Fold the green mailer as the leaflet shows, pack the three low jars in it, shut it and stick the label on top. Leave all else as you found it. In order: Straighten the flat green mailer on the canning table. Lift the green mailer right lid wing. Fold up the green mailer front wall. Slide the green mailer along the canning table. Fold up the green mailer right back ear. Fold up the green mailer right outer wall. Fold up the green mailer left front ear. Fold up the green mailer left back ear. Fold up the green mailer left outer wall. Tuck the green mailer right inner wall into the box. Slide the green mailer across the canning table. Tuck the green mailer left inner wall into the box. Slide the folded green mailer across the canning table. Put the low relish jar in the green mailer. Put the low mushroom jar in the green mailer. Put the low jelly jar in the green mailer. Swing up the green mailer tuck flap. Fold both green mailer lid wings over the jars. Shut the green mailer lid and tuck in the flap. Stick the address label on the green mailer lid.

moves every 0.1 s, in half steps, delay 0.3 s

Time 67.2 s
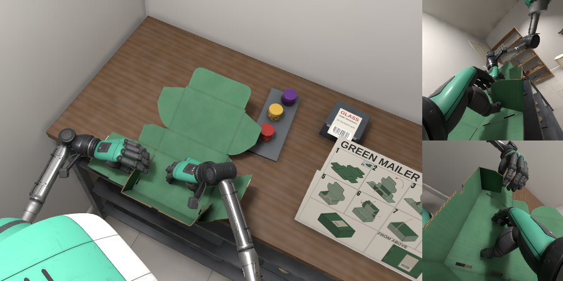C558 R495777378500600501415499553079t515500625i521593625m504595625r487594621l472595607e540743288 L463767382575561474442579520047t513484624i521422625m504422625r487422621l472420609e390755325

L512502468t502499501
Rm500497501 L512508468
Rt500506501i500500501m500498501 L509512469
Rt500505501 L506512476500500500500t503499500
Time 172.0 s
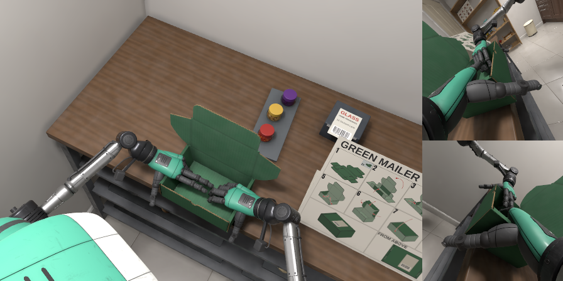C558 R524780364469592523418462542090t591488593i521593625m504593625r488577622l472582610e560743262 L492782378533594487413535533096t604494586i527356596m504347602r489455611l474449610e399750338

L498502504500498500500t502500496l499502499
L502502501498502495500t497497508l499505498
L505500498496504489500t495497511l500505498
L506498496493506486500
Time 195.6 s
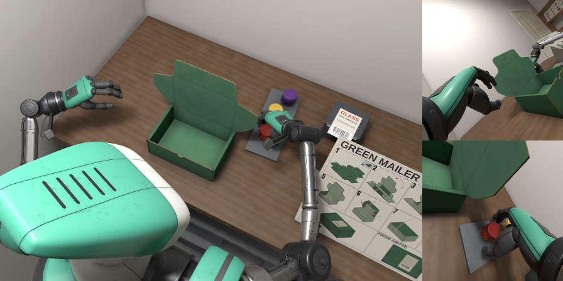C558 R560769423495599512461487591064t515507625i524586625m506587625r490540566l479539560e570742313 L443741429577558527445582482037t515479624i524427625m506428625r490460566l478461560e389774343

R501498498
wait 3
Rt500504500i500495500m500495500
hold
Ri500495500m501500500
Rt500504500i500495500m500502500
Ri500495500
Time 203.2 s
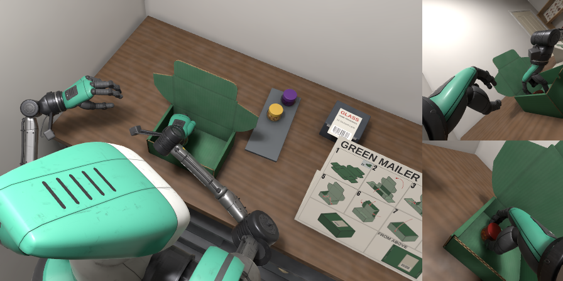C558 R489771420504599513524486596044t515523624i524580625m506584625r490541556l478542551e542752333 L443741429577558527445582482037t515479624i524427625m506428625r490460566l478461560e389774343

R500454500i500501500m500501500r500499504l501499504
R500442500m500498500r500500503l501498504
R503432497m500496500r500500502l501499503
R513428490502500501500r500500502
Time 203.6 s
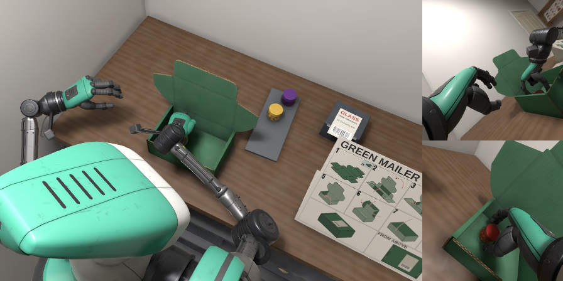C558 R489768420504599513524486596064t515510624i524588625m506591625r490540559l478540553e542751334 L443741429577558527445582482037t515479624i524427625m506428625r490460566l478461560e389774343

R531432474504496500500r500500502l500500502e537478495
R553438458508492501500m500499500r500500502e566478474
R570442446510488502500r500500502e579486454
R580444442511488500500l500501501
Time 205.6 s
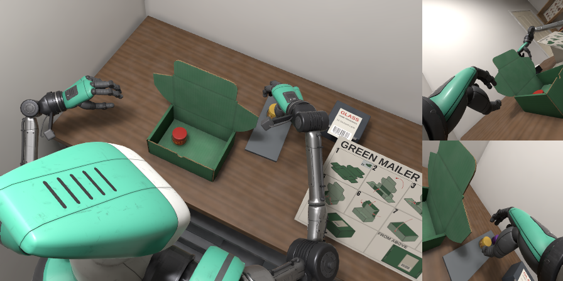C558 R559737427489595529475469592064t515508624i524587625m506587625r490540566l478539559e570737318 L443741429577558527445582482037t515479624i524427625m506428625r490460566l478461560e389774343

R531548544497490497500
R509522519499494497500
hold
hold
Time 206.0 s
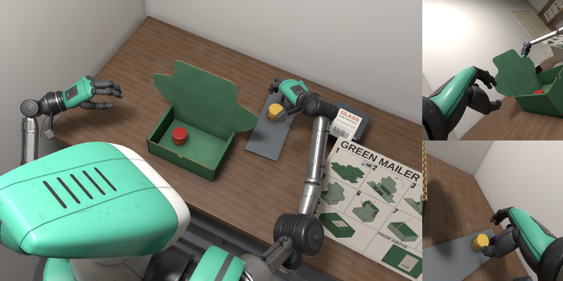C558 R568752442489596525463472589064t515508624i524587625m506587625r490540566l478539559e563731332 L443741429577558527445582482037t515479624i524427625m506428625r490460566l478461560e389774343

hold
hold
hold
R498502499
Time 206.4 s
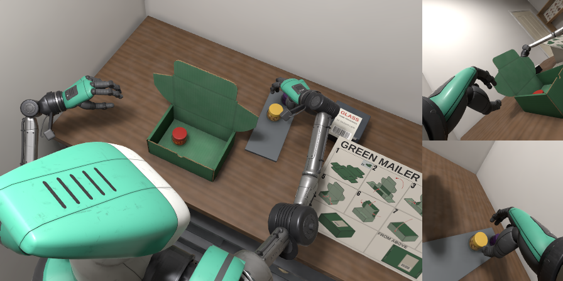C558 R569753444489596525461473588064t515508624i524587625m506587625r490540566l478539559e562731333 L443741429577558527445582482037t515479624i524427625m506428625r490460566l478461560e389774343

hold
hold
hold
R499518497
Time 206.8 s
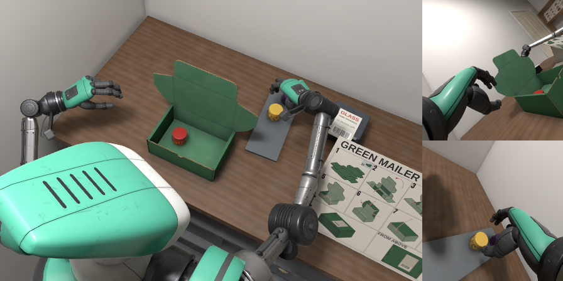C558 R568753444489596525461473588064t515508624i524587625m506587625r490540566l478539559e562731333 L443741429577558527445582482037t515479624i524427625m506428625r490460566l478461560e389774343

R499536493
R499544493
R500544496
R501542498
R498538499
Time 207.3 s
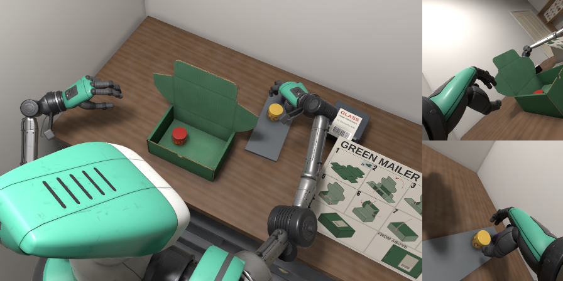C558 R568758443489596525461473588064t515508624i524587625m506587625r490540566l478539559e562734331 L443741429577558527445582482037t515479624i524427625m506428625r490460566l478461560e389774343

R498528499
R500522500
R501514498
Rm500498500
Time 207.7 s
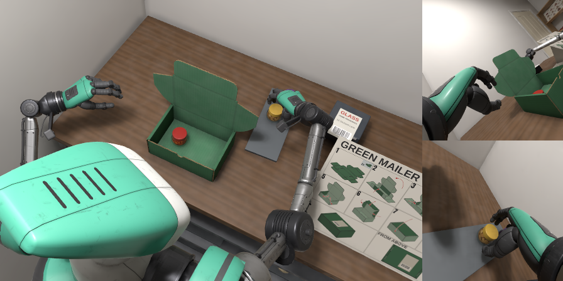C558 R568766443489596525461473588064t515508624i524587625m506587625r490540566l478539559e561737331 L443741429577558527445582482037t515479624i524427625m506428625r490460566l478461560e389774343

R501500498
Rm500497500
hold
hold
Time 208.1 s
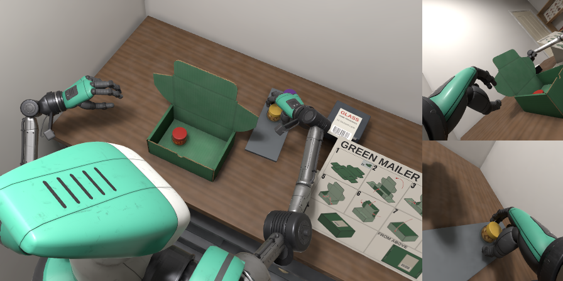C558 R568769443489596525461473588065t515508624i524587625m506588625r490540566l478539559e560738331 L443741429577558527445582482037t515479624i524427625m506428625r490460566l478461560e389774343

R503498499m500497500
hold
Rm500497500
Rm500497500
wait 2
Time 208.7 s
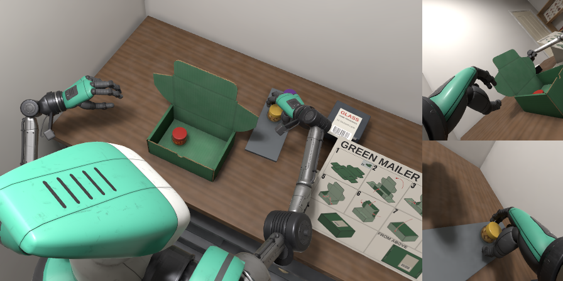C558 R568769443489596525461473588064t515508624i524587625m506587625r490540566l478539559e560737331 L443741429577558527445582482037t515479624i524427625m506428625r490460566l478461560e389774343

Rt500506500i500495500m500499500
Rm501500500
Ri500495500m500501500
Rt500504500i500495500
Rt500504500i499500500
Rt500504500
Rt500503500i500501500
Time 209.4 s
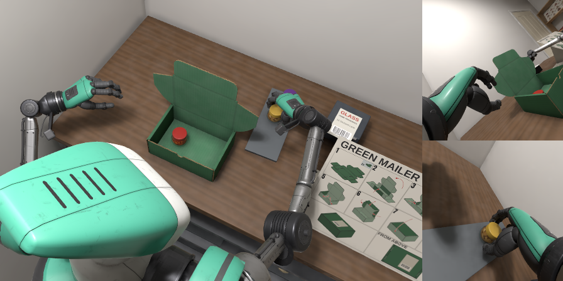C558 R568769443489596525461473588057t515513624i524583625m507587625r490540566l478539559e560737331 L443741429577558527445582482037t515479624i524427625m506428625r490460566l478461560e389774343

Rt500503500
Rt500503500
Rt500503500
Rt500503500
hold
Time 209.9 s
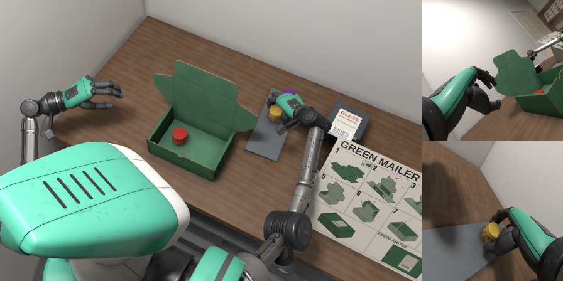C558 R569769443489596525461473588051t515519624i524583625m506587625r490540566l478539559e560737331 L443741429577558527445582482037t515479624i524427625m506428625r490460566l478461560e389774343

Rt500502500
Rt500502500
Rt500502500
Rt500502500
Rt500502500
Rt500502500
Rt500502500
Rt500502500
Rt500503500
Rt500502499i499497500m500497500
Rt500509497i499493499m500493499r500501498l501500498
Rt501516495i499489499m500490498r500500497
R501488498t501517495r500500497l501500497
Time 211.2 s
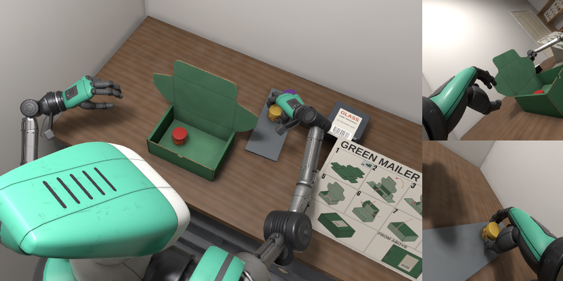C558 R568769443489596525461473588045t515525624i524583625m506588625r490540566l478539559e560737331 L443741429577558527445582482037t515479624i524427625m506428625r490460566l478461560e389774343

R499470497i499491499m500491499r500500497
R495454491500502500500t501517496r500500497l500500498
R488454477503506499500i499491499r500500497l500500498
R483464453503510499500m500491499r500500497l500500498e535526437
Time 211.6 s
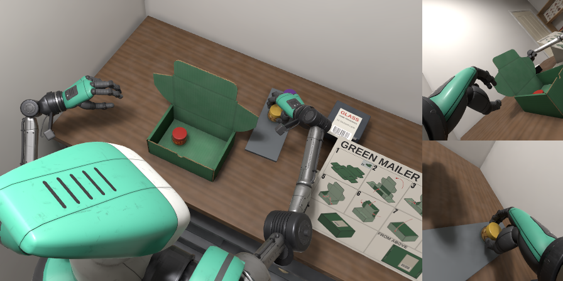C558 R569768442489596525461473588040t515527623i524580625m506584625r490540563l479539557e561737331 L443741429577558527445582482037t515479624i524427625m506428625r490460566l478461560e389774343

R478474427504514502500t502518495l500501498e542534409
R475480408505516504500r500501497l500501498
R477484398504518506500
R477482398504518506500l500501498
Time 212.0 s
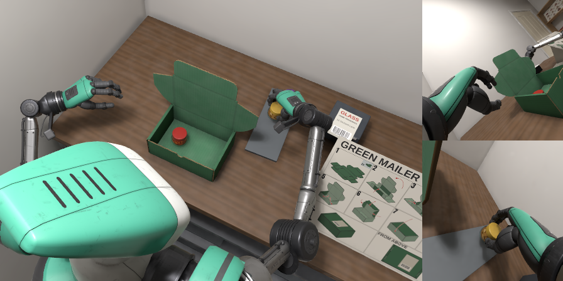C558 R566759435491596527466472590040t515527624i524579625m506584625r490540559l479540554e568742318 L443741429577558526445582482037t515479624i524427625m506428625r490460566l478461560e389774343

R473480398504516506500
R461478406504516506500t501518495r500501499
R447474417504516506500
R430472436500518504500
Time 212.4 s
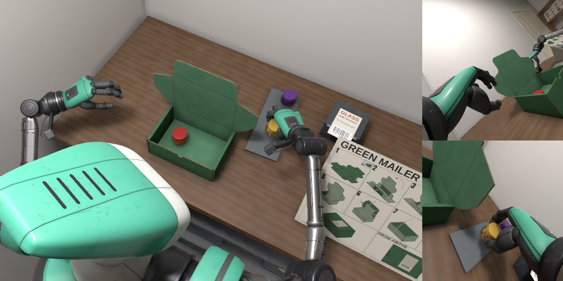C558 R562756414492595532480467592040t516527624i524579625m506584625r490541557l478541552e574746294 L443741429577558526445582482037t515479624i524427625m506428625r490460566l478461560e389774343

R415470460499518502500r499502499
R407472487497518501500
R404476510496516500500
R403480527494516499500
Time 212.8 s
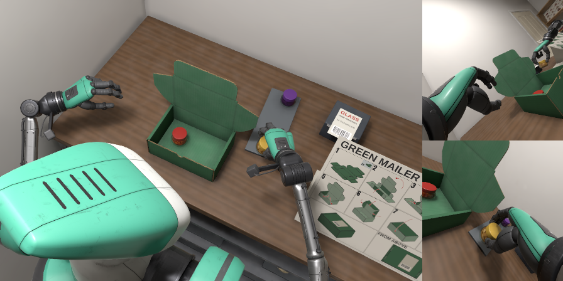C558 R549751398494594535494465593040t515527624i524579625m506584625r490542556l478541551e575746283 L443741429577558527445582482037t515479624i524427625m506428625r490460566l478461560e389774343

R402484540495516498500
R405488548495516498500
R406494550495516498500
R407500548495516498500
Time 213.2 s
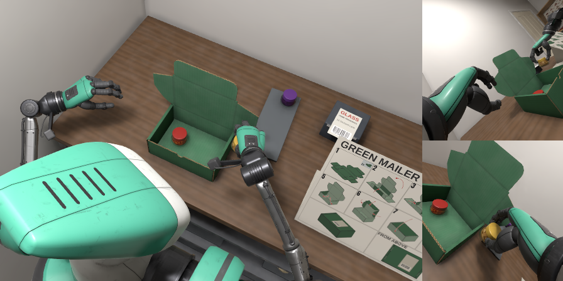C558 R532747399498594533504467594040t515527624i524579625m506584625r490543556l478541551e570752296 L443741429577558527445582482037t515479624i524427625m506428625r490460566l478461560e389774343

R404506543495516498500
R425504532496512498500
R463500514499506497500
R493500501
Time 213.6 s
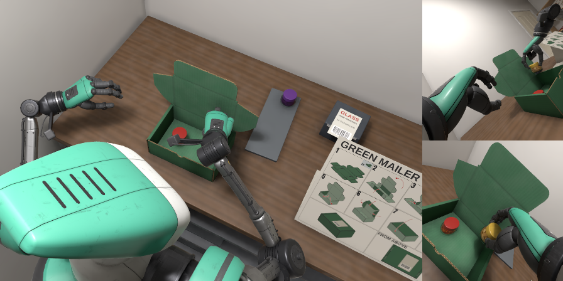C558 R512746410503596529516471594040t515527624i524579625m506584625r490543556l478541551e556754319 L443741429577558527445582482037t515479624i524427625m506428625r490460566l478461560e389774343

hold
hold
R500498500
hold
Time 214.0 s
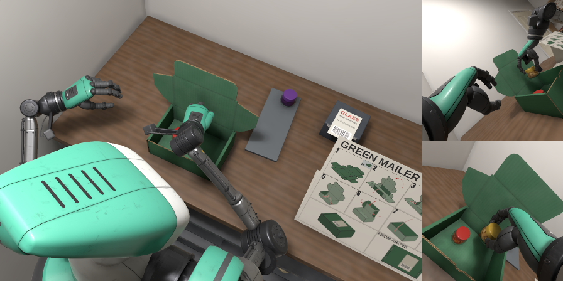C558 R502747413506596527521473594040t515527624i524579625m506584625r490543556l478541551e548753328 L443741429577558527445582482037t515479624i524427625m506428625r490460566l478461560e389774343

R499498502
hold
hold
hold
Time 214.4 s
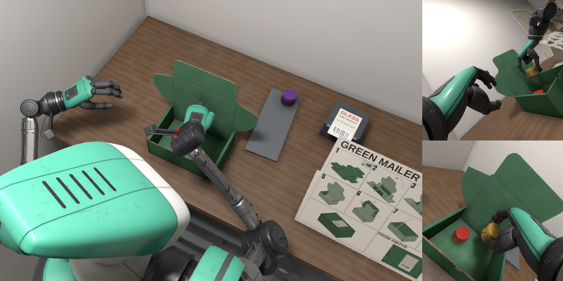C558 R502747414506596527521473594040t515527624i524579625m506584625r490543556l478541551e548753328 L443741429577558527445582482037t515479624i524427625m506428625r490460566l478461560e389774343

R498526499e507506488
R499552497
R501566498
R499566497
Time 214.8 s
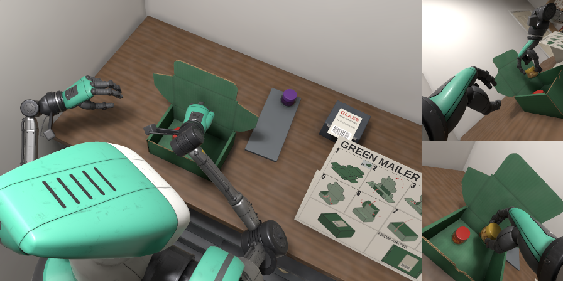C558 R501749414506596527520472594040t515527624i524579625m506584625r490543556l478541551e548753327 L443741429577558527445582482037t515479624i524427625m506428625r490460566l478461560e389774343

R499564497
R501556498
R499544497
R499532497
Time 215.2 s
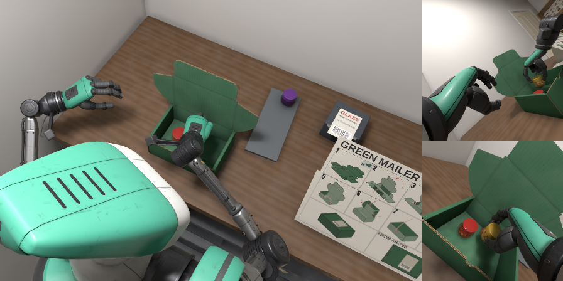C558 R502763414506596527521472594040t515527624i524579625m506584625r490543556l478541551e549758321 L443741429577558527445582482037t515479624i524427625m506428625r490460566l478461560e389774343

R500522500
R500516500
hold
hold
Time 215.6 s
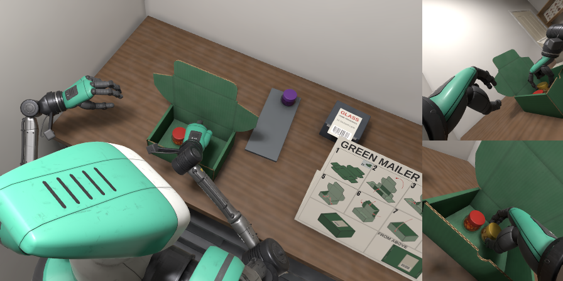C558 R502771414506596527521472594040t515527624i524579625m506584625r490543556l478541551e549761317 L443741429577558527445582482037t515479624i524427625m506428625r490460566l478461560e389774343

R500502500t500513497i500493500m500493499
Rt500504499i500498500m500498500
Rt500499500i500501500m500501500
Rt500499500m500501500
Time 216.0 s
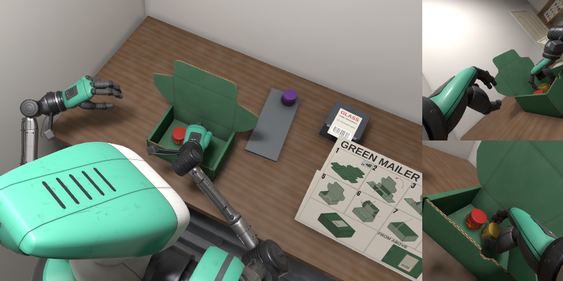C558 R502771414506596527521472594040t515527624i524580625m506584625r490543556l478541551e549761317 L443741429577558527445582482037t515479624i524427625m506428625r490460566l478461560e389774343

Rt500498500i500501500m500501500
Rt500497500i500502500m500502500
Rt500491500i499505500m500505500r500499501l500499501
R501500498t500480500i499510500m500509500r500499502l500499504
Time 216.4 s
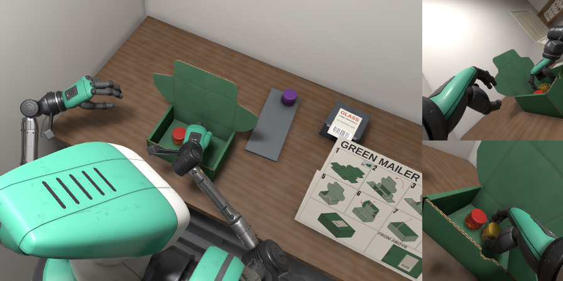C558 R502772414506596527521472594044t515526624i524582625m506586625r490543556l478541551e549761317 L443741429577558527445582482037t515479624i524427625m506428625r490460566l478461560e389774343

Rt500484500i500507500m500506500r500498506l500499503
Rt500491500i500501500m500501500r500499504l501499506
Ri500497500m500497500r500499507
Ri500496500m500496500l501499504
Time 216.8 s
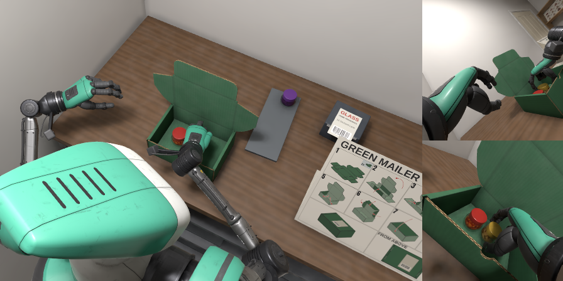C558 R502772414506596527521472594068t515509624i524591625m506594625r490542558l478540554e549761317 L443741429577558527445582482037t515479624i524427625m506428625r490460566l478461560e389774343

Rm500495500r500499503
R500496500m500495500r500500502e505494504
R500492500
R500482500
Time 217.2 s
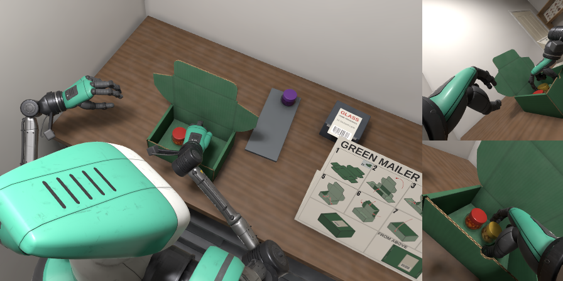C558 R502772414506596527521472594067t515507624i524587625m506591625r490540565l479539559e549761317 L443741429577558527445582482037t515479624i524427625m506428625r490460566l478461560e389774343

R500470500
R500452500
R500438500
R505428498
